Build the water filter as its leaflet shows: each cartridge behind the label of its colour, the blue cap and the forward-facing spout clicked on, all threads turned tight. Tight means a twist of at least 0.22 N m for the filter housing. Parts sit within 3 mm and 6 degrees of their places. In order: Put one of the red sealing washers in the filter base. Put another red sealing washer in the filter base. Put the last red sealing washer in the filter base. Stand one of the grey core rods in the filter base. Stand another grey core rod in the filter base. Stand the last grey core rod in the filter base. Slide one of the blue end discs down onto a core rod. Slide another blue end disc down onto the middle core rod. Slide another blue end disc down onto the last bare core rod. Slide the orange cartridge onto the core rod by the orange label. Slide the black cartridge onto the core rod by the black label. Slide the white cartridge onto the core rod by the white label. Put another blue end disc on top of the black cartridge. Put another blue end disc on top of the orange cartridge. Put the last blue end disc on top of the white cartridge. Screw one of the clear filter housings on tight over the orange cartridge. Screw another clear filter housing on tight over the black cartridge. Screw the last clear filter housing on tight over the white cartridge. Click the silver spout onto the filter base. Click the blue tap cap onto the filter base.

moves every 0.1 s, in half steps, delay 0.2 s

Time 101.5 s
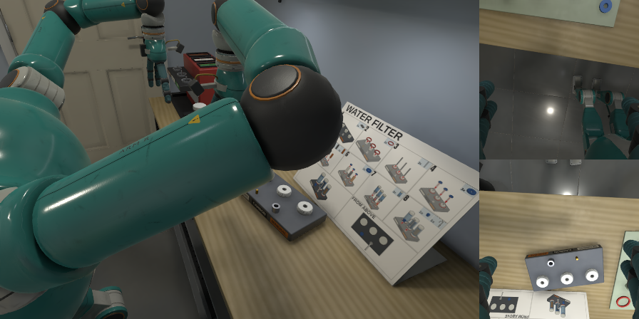C534 R497572380501600500453500588126t500425646i512574647m488574647e510526308 L441575455499600500548500412126t500575645i512426647m488426647e371532475

hold
R498492499e505508504 L498492499
R498472499501500498500e511516510 L498474499501500498500e501494503
R498452499502500496500e508514515 L499454497502500496500e506492507
R496444498e501504516 L496444498e508486506
R498452499e494494513 L498450499e505478503
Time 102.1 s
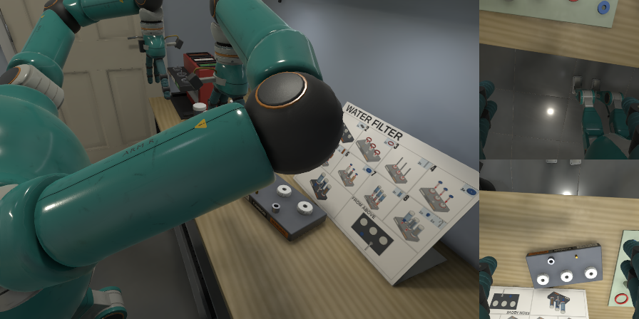C534 R497568380502600501453500588126t500425646i512574647m488574647e511528309 L441571454501600501548500412126t500575645i512426647m488426647e371531475

R500462500500500500500e490488506 L498462499e503474499
R500468500e487488505 L500468500e503478499
R502474501e484494506 L502474501e507484499
R505492503498500504500e483506508 L505490503499500502500e511496501
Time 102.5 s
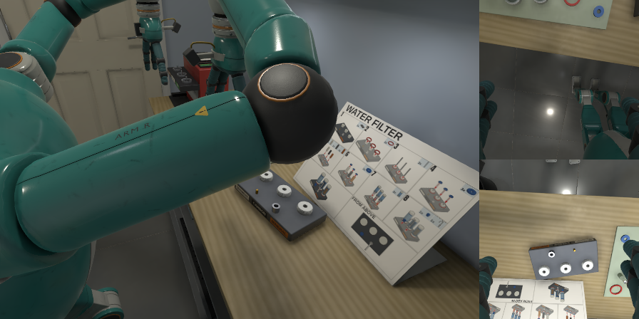C534 R496557380502600501453500588126t500425646i512574647m488574647e510527311 L440561454501600501548500412126t500575645i512426647m488426647e372526476

R505512503e493522510 L505508503498500504500e516514503
L504512502
L502506501499500502500
hold
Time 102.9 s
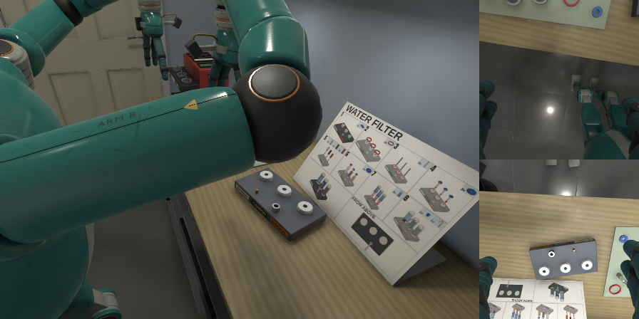C534 R497557380501600500453500588126t500425646i512574647m488574647e507528312 L441559454500600500548500412126t500575645i512426647m488426647e374525476

R498494499
R499498488e502492487
R497498463e503476457
R495496436e502462426
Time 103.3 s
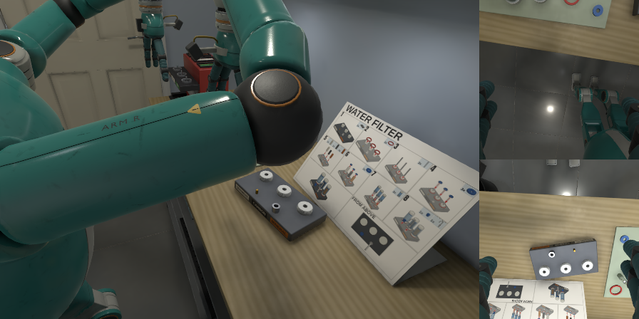C534 R497556380501600500453500588126t500425646i512574647m488574647e508529313 L441559454499600500548500412126t500575645i512426647m488426647e375527476

R490494413500500500500e497450399
R490498400e489450388
R490498396e485468387
R490496396e482488392
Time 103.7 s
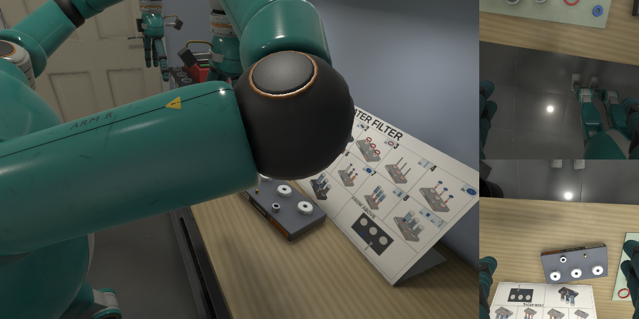C534 R496556365501600500453501588126t500425646i512574647m488574647e508522298 L441559454499600500548500412126t500575645i512426647m488426647e375527476

R490498396e480502398
R491498398e471502398
R491498398
R491498398
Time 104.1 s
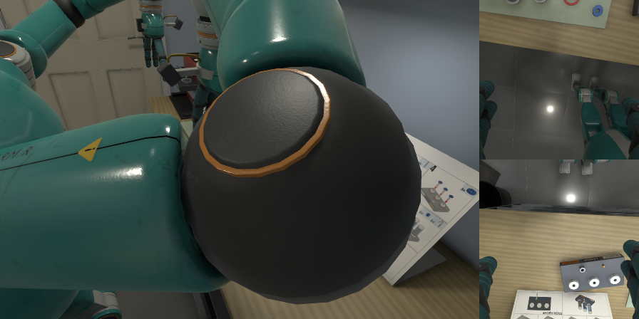C534 R493556343501600501453500588126t500425646i512574647m488574647e504518274 L441559455499600500548500412126t500575645i512426647m488426647e375527476

R491500396
R491500396
R490500400
R489498411
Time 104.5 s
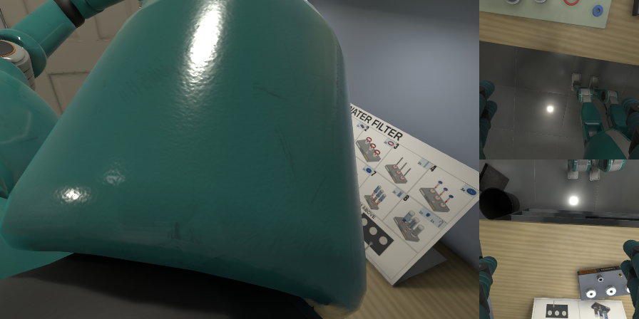C534 R491556320501600500453500588126t500425646i512574647m488574647e494519252 L441559455499600500548500412126t500575645i512426647m488426647e375526476

R492498428
R495500454
R499500479
hold
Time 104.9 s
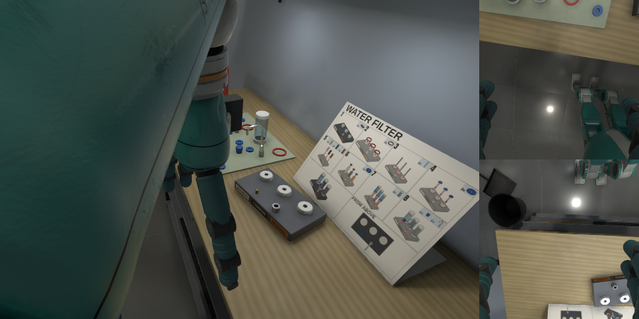C534 R489556303501600500453500588126t500425646i512574647m488574647e477519234 L441559454499600500548500412126t500575645i512426647m488426647e375526476

hold
hold
hold
hold
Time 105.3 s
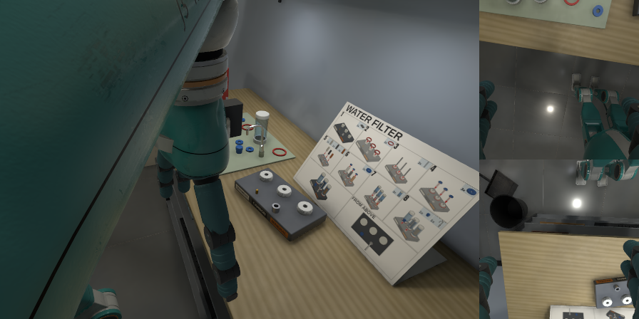C534 R489556301501600500453501588126t500425646i512574647m488574647e474519232 L441559455499600500548500412126t500575645i512426647m488426647e375526476

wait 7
B501501497
B503505488
B506510474
B509516460
B513521447
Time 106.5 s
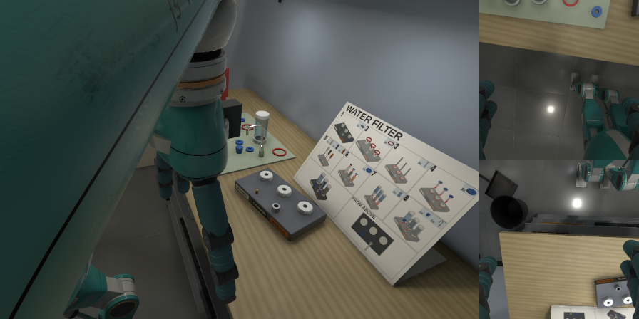C534 R489556301501600500454500589126t500425646i512574647m488574647e473519232 L443559454499600500547500411126t500575645i512426647m488426647e377526477

B515525437
B517527431
B518529427
B518528426
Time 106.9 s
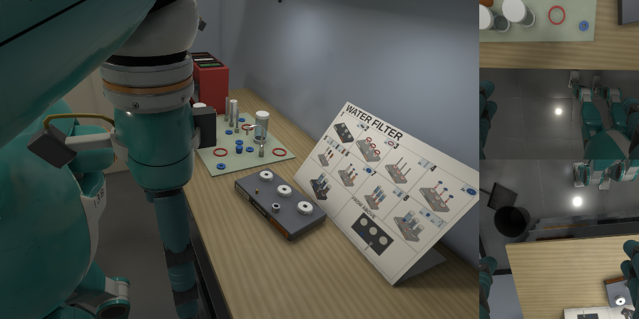C534 R482555297501600500468501595126t500425646i512574647m488574647e457519231 L460559456499600500533500406126t500575645i512426647m488426647e398526488

B518528427
B517526434
B514522443
B511518452
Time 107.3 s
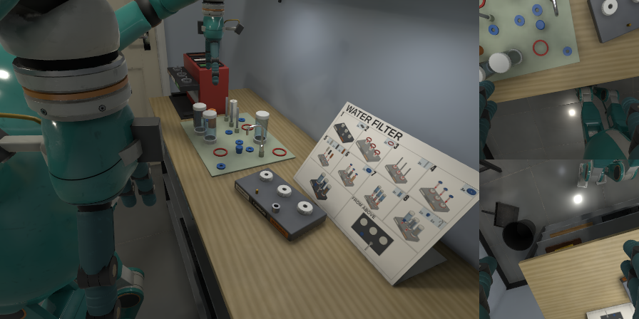C534 R472555293501600499489501599126t500425646i512574647m488574647e433519234 L485559453499600500512500401126t500575645i512426647m488426647e432526498

B508513466
B505508480
hold
hold
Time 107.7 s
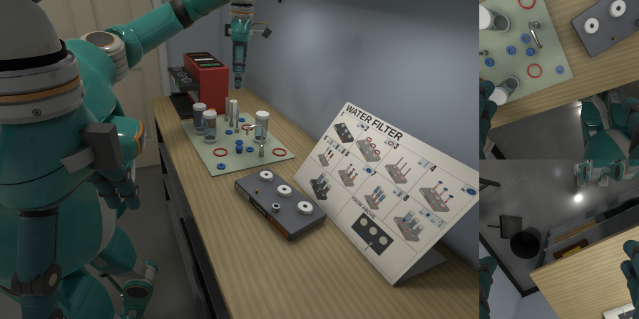C534 R466555292500600499503501600126t500425646i512574647m488574647e418519239 L501559448499600500497500400126t500575645i512426647m488426647e455526500

hold
hold
hold
L509514518500520500500t500497500i500503500m500503500
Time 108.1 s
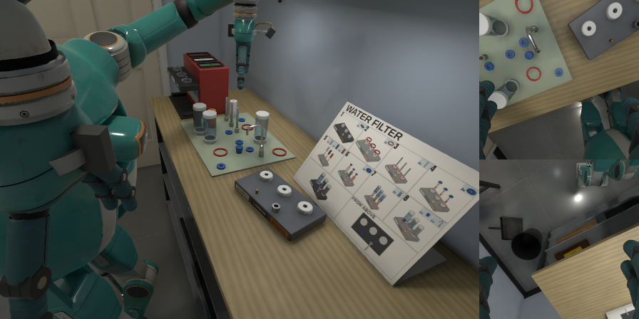C534 R465556291500600499505501600126t500425646i512574647m488574647e416519239 L502559448499600500496500400126t500575645i512426647m488426647e457526500

L517528535500544500500t500489500i500511500m500511500
L526542552500564500500t500488500i500512500m500512500
L533550562499576497500t500490500i500511500m500511500
L534554565499580497500t500492500i500511500m500511500
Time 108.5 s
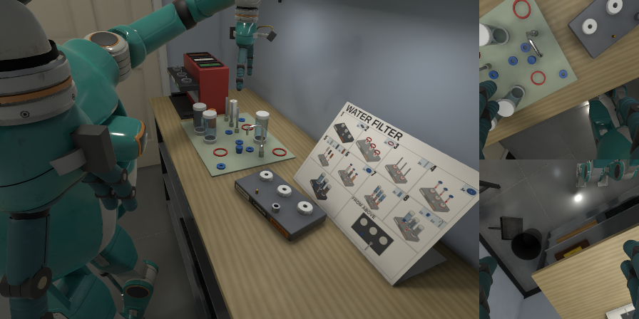C534 R465556292500600499505501600126t500425646i512574647m488574647e416519239 L504562451499600500480500402123t500571646i512430647m488430647e455528501

L532552564501580498500t500494500i500511500m500511500
L526542552501568498500t500494500i500511500m500511500
L520530538501550498500t500494499i500511499m500511499
L510516520500526500500t500493500i500511495m500511495
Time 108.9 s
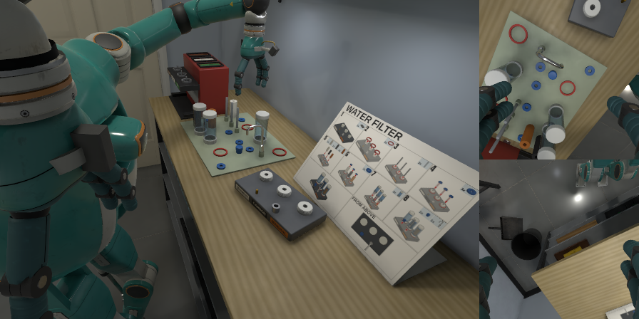C534 R465556292500600499505501600126t500425646i512574647m488574647e416519239 L511573464500600500431500428096t500559646i512445647m488445647e451532505

L504506506500510500500t500492500i500512490m500512490
L500500500t500492499i500506493m500506493
Lt500491495i500504493m500504493
Lt500491492i500503495m500503495
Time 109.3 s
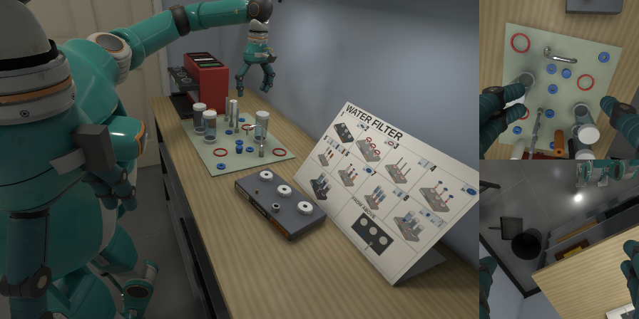C534 R465555292500600499505501600126t500425646i512574647m488574647e416519239 L514577470500600499416499446073t500551646i512460642m488460642e450533506

Lt500492491
Lt500495493
Lt500497495
L491512500500492500500t500498499i500501499m500501499
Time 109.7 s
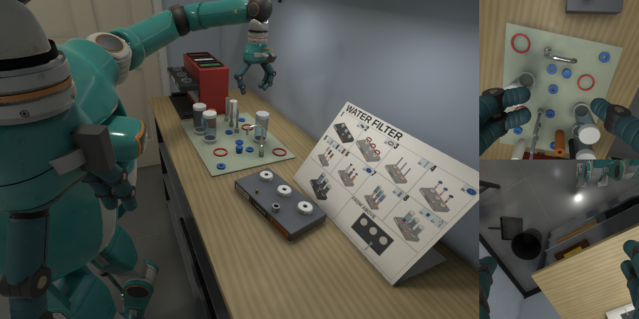C534 R465556292500600499505501600126t500425646i512574647m488574647e416519239 L514577470500600500416500446056t500539638i512466635m488466635e450533506

L478532501500480500500t500497503i500504499m500504499
L461556504500468500500t500500499i500499500m500499500
L447578504500454500500
L436594505500446500500t500501497
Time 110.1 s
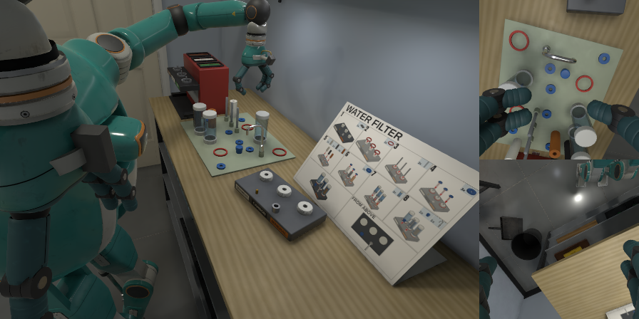C534 R465556292500600499505501600126t500425646i512574647m488574647e416519239 L511580470500600500420500441051t500535635i512467633m488467633e447533507

L434602504500442500500i500499500m500499500
L436606505499444502500
L443612504499450502500
L454612503500460500500
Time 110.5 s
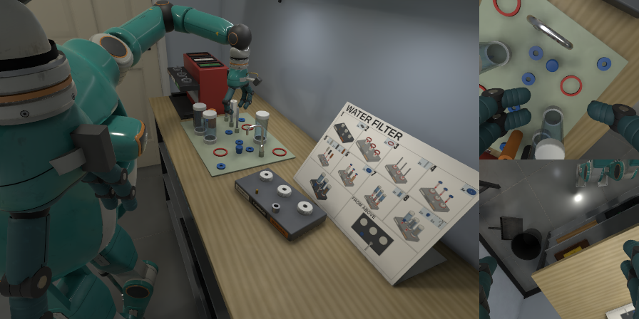C534 R465555292500600499505501600126t500425646i512574647m488574647e416519239 L499599471500600500447501415053t500535633i512466634m488466634e436531510

L464612501500470500500
L475598501498482499500e515528501
L488578501498490499500e514526502
L497548501
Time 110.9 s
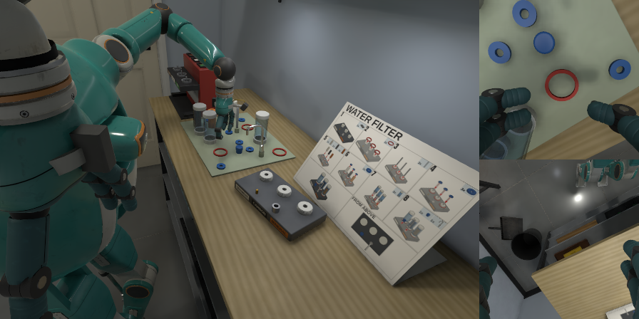C534 R465556292500600499505501600126t500425646i512574647m488574647e416519239 L488623471499600500475500403053t500536633i512466634m488466634e434534511

hold
L500502500
L500500500
hold
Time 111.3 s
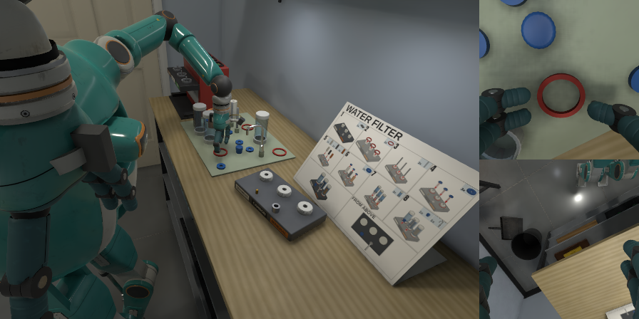C534 R465555292500600499505501600126t500425646i512574647m488574647e417519239 L487634471500600499480499402053t500536633i512466634m488466634e436539512

L500502500t500502503i500497504m500497504
L499506497
L499508497i500498503m500498503
L500510500
L500512500
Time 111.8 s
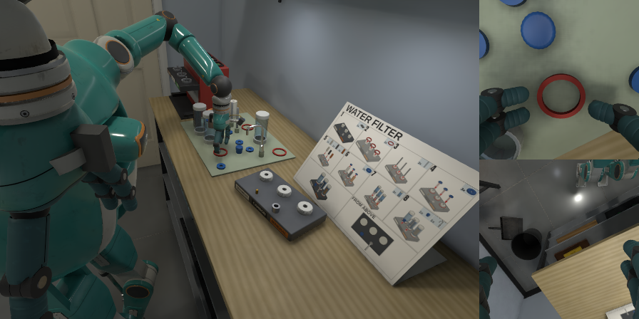C534 R465555292500600499505501600126t500425646i512574647m488574647e417519239 L487635471500600500480500402057t500537635i512463637m488463637e436539512

L500512500
L500510500
L500510500
L500512500
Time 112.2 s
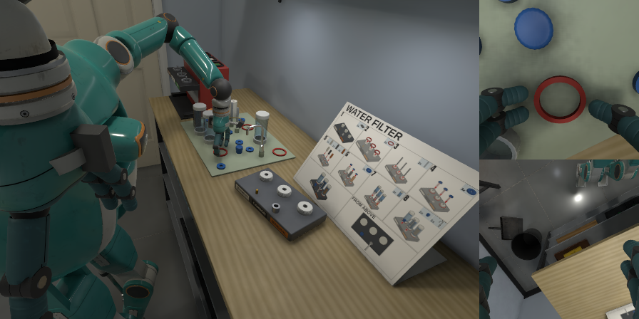C534 R465556292500600499505501600126t500425646i512574647m488574647e417519239 L487637471500600499479499402057t500537636i512463637m488463637e437541512

L499512502
L500500500
Lt500501501
L500500500
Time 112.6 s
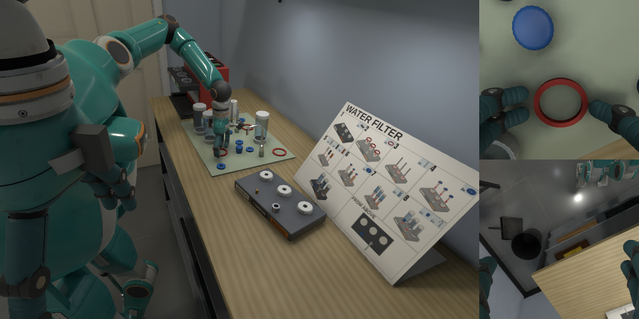C534 R465555292500600499505501600126t500425646i512574647m488574647e417519239 L487639471500600500480500402057t500538636i512463637m488463637e437542512

hold
hold
hold
L500494500
L500490500t500498498i500503497m500503497
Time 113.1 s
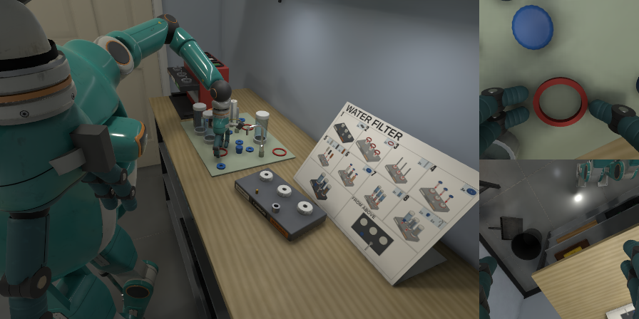C534 R465556292500600499505501600126t500425646i512574647m488574647e417519239 L487639471500600500479500402058t500538636i512463637m488463637e437541512

L500490500t500496499i500502500m500502500
L500494500t500491497i500506499m500506499
Lt500499499i500501500m500501500
Lt500497500i500503499m500503499
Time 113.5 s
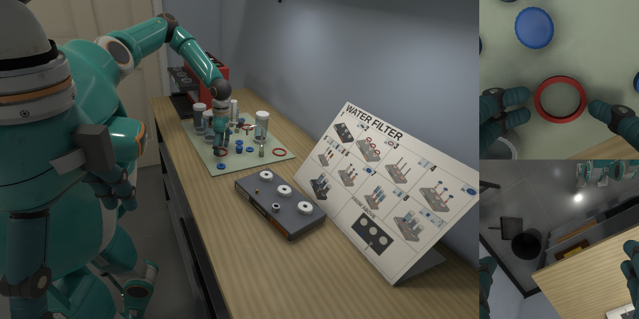C534 R465555292500600499505501600126t500425646i512574647m488574647e417519239 L486637471500600500480500402054t500536635i512465636m488465636e437540512

Lt500495499i500505498m500505498
Lt500503500i500498498m500498498
Lt500502499i500498499m500498499
L502504501t500505499i500496499m500496499
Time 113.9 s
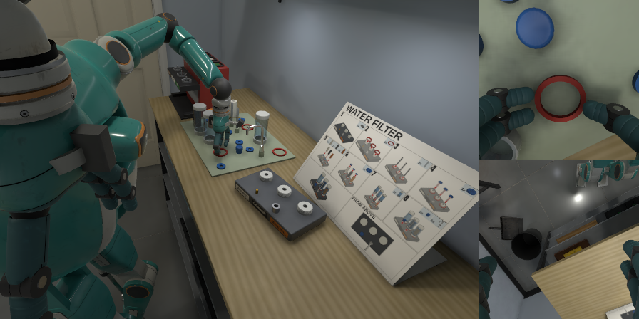C534 R465555292500600499505501600126t500425646i512574647m488574647e417519239 L487637471500600500479500402043t500530634i512469635m488469635e437540512

L502508501
L502512501
L502512501
L500510500
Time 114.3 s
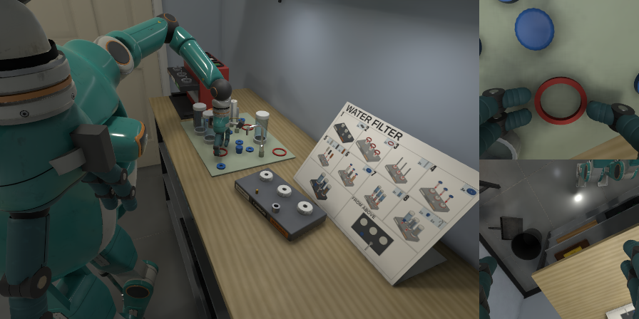C534 R465556292500600499505501600126t500425646i512574647m488574647e417519239 L487638471500600500479499402051t500535633i512466634m488466634e437541512

L500510500
L500512500
L500500500t500500499i500504497m500504497
Li500505498m500505498
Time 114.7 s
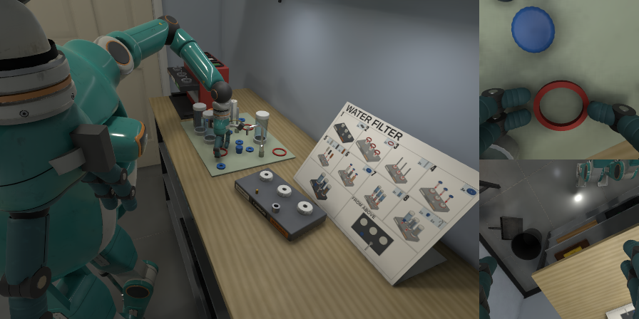C534 R465555292500600499505501600126t500425646i512574647m488574647e417519239 L487640471500600500480500402052t500535632i512466633m488466633e438542512

Li500505498m500505498
Li500504499m500504499
Li500506499m500506499
Lm500505500
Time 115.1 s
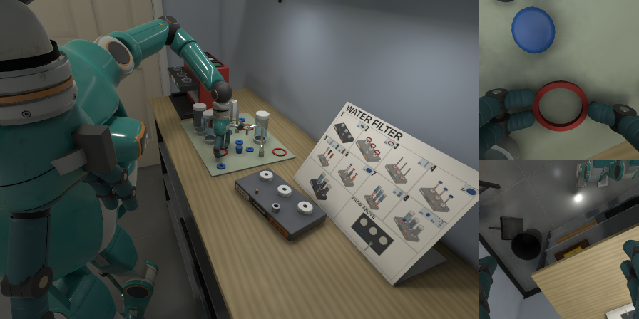C534 R465556292500600499505501600126t500425646i512574647m488574647e417519239 L487640471500600500479500402047t500535632i512470631m488470631e438542512

Li500505500m500499500
L500502500t500497499i500501500m500501500
L498504499t500494498i500501499m500502499
Lt500492498i500503498m500504498
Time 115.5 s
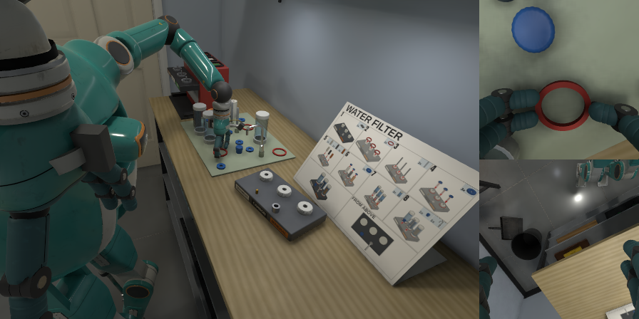C534 R465555292500600499505501600126t500425646i512574647m488574647e417519239 L487640471500600499479499402045t500536631i512474631m488473631e438542512

Lt500492498i500505498m500505498
L499502502
L499498502
L499492502
L500484500
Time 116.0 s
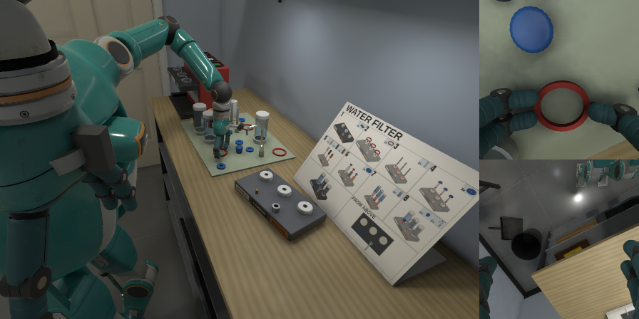C534 R465556292500600499505501600126t500425646i512574647m488574647e417519239 L487640471500600499479499402045t500535631i512473631m488472631e438542512

L500486500
hold
L500498500
hold
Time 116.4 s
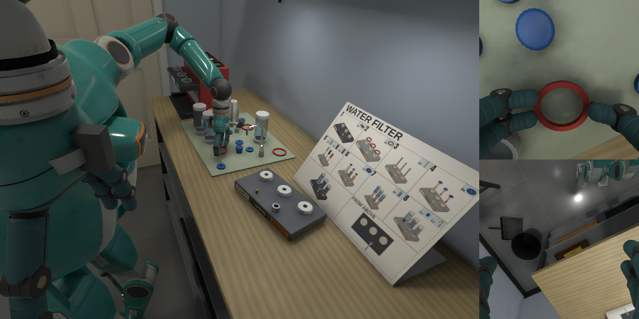C534 R465555292500600499505501600126t500425646i512574647m488574647e417519239 L487637471500600500479500402045t500535631i512474631m488472631e437541512

L500498500
L500480500
L502456501
L503428499
L501404498
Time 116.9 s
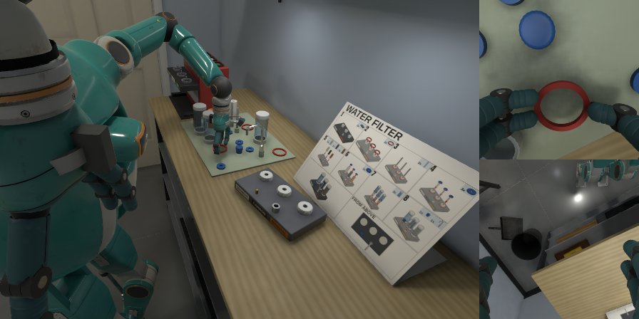C534 R465556292500600499505501600126t500425646i512574647m488574647e417519239 L487634471500600500480500402045t500535631i512474631m488472631e436540512

L507398490
L517404477
L534418461
L548434445
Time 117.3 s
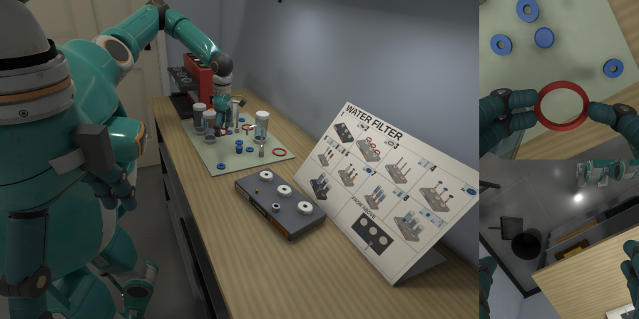C534 R465555292500600499505501600126t500425646i512574647m488574647e417519239 L488614470500600500479500402045t500535631i512474631m488472631e431530511

L560452429502498501500
L567470419e604552472
L572486412500498500500
L576498410
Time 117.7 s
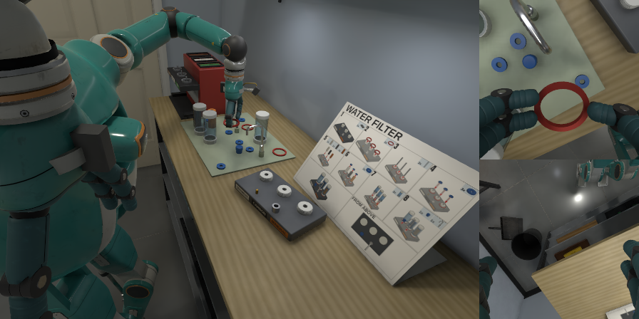C534 R465556292500600499505501600126t500425646i512574647m488574647e417519239 L499601457500600500480500402045t500535631i512474631m488472631e442535509

L574512413500498500500
L571526416
L563544423
L552560436
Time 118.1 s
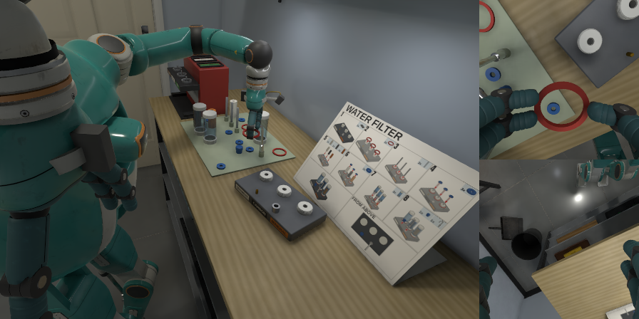C534 R465555292500600499505501600126t500425646i512574647m488574647e417519239 L515602438499600500482500402045t500535631i512474631m488472631e465546498

L539576454
L524588472
L510580487
L504562497
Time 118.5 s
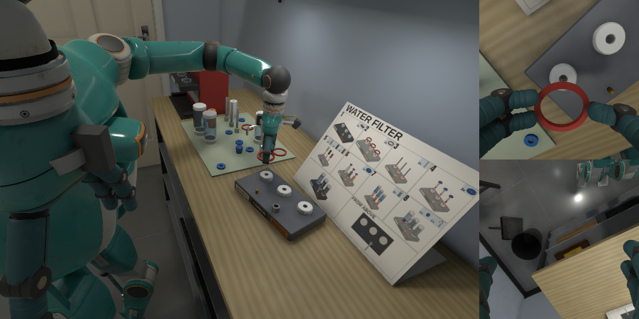C534 R465556292500600499505501600126t500425646i512574647m488574647e417519239 L525616426499600501482500402045t500535631i512474631m488472631e478556485

L500534500
hold
hold
hold
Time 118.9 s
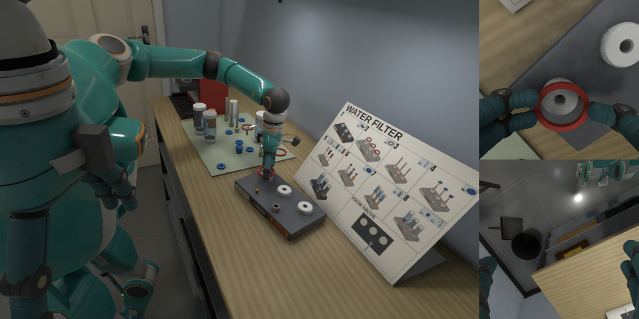C534 R465555292500600499505501600126t500425646i512574647m488574647e417519239 L526627425500600500481500402045t500535631i512474631m488472631e479562483

hold
L501504503
L503508504
L503510504
L501510503
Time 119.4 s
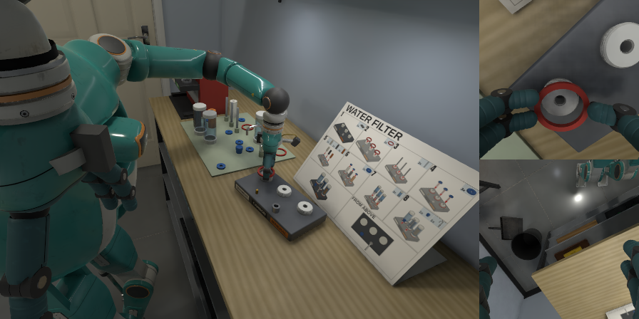C534 R465556292500600499505501600126t500425646i512574647m488574647e417519239 L526627425500600500481500402045t500535631i512474631m488472631e479562483

L500510500
L500510500
L500510500
L500510500
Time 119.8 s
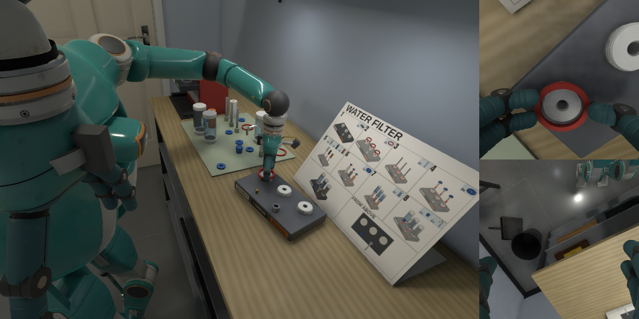C534 R465556292500600499505501600126t500425646i512574647m488574647e417519239 L526629426500600500481500402045t500535631i512474631m488472631e479563483

L498510499
L500512500500498500500
L500510500
L500510500
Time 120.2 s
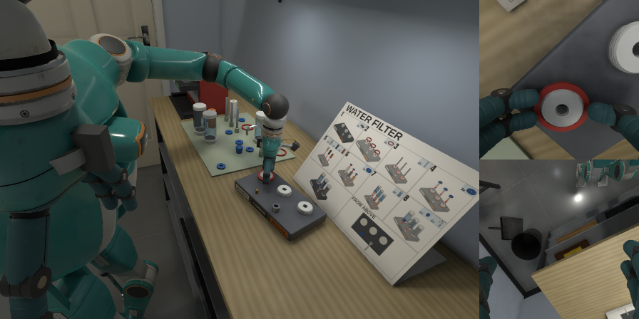C534 R465556292500600499505501600126t500425646i512574647m488574647e417519239 L526631426500600500482500402045t500535631i512474631m488472631e479565483

L500510500
L500510500
L500500500
hold
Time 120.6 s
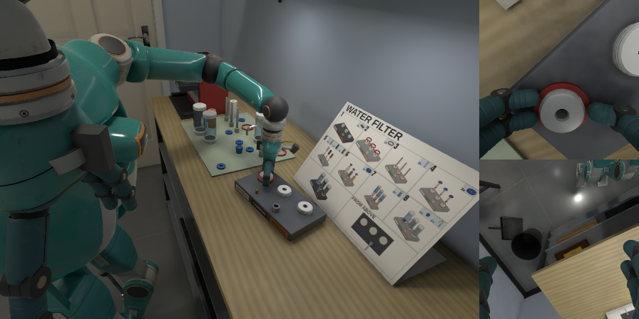C534 R465555292500600499505501600126t500425646i512574647m488574647e417519239 L526633426500600500482500402045t500535631i512474631m488472631e479566482

hold
hold
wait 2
L500498500t500495499i500504498m500505499
Lt500498500i500502500m500502500
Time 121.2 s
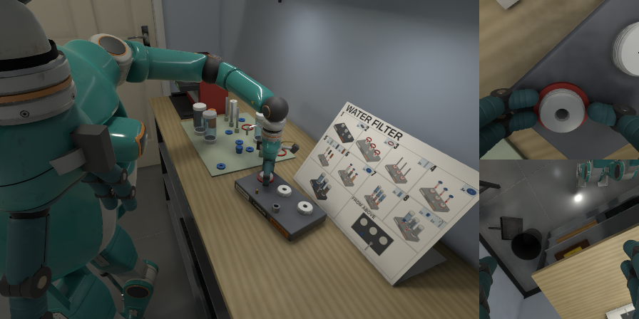C534 R465556292500600499505501600126t500425646i512574647m488574647e417519239 L526633426500600500482500402045t500535631i512474631m488472631e479566482

L500494500t500501501i500499500m500499500
L499488502t500502502i500497500m500497500
L501472503t500504505i500496500m500496500
L503456508i500493503m500495503
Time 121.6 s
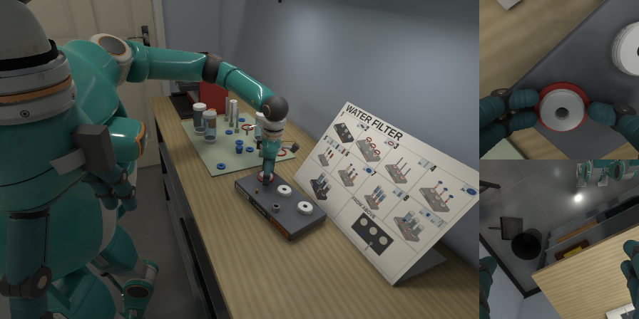C534 R465556292500600499505501600126t500425646i512574647m488574647e417519239 L526632426500600500482500402045t500535632i512474631m488472631e479565482

L510448527t500499500i500494503m500496503
L517454548500498500500t500497497
L527470575500496500500
L533488593500496500500
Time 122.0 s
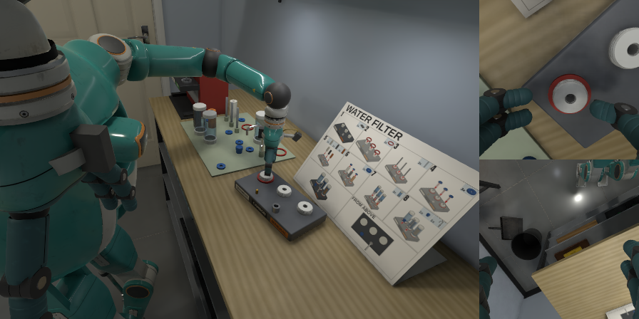C534 R465556292500600499505501600126t500425646i512574647m488574647e417519239 L528623430500600500482500402054t500537635i512467633m488466633e478561484

L537504604499496502500
L539512605500494500500
L537522604
L534530600501496498500
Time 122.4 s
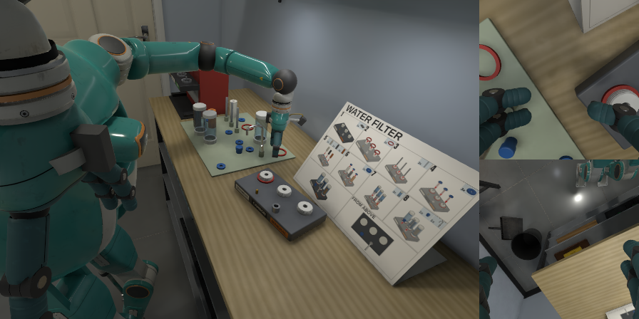C534 R465556292500600499505501600126t500425646i512574647m488574647e417519239 L535621450500600500486500401052t500535632i512466634m488466634e473557490

L532544591500496500500
L527554575502496501500
L517554548
L509544524
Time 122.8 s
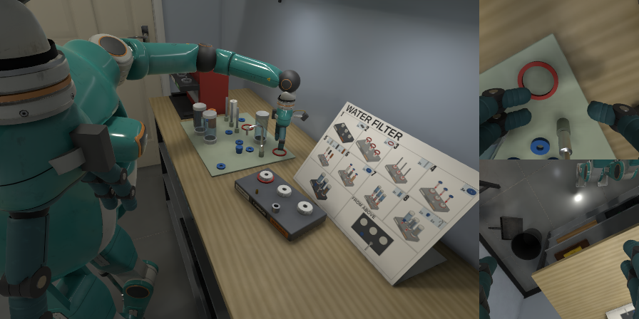C534 R465555292500600499505501600126t500425646i512574647m488574647e417519239 L542629470499600499489499401052t500535632i512466634m488466634e471559492

L502528510501500498500
hold
hold
hold
